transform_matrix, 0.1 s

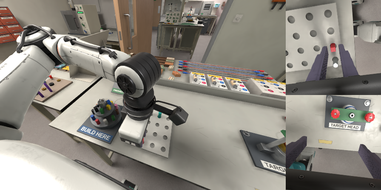R 338 -324 203, 0 0 -100, 0 -100 0, 128. L 276 89 37, 0 0 -100, -100 -5 0, 27. Base. Head 21 43. Camera 147 30 381, 68 27 -68, 36 -93 0
right matrix: 1.000 0.000 0.000 0.338 0.000 -1.000 0.000 -0.324 0.000 0.000 -1.000 0.203; gripper: 0.128
left matrix: 0.048 -0.999 0.000 0.276 -0.999 -0.048 0.002 0.089 -0.002 -0.001 -1.000 0.037; gripper: 0.027
base: 0.000 0.000 0.000
head: 0.372 0.751

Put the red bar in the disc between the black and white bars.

left matrix: 0.048 -0.999 0.000 0.276 -0.999 -0.048 0.002 0.088 -0.002 0.000 -1.000 0.034
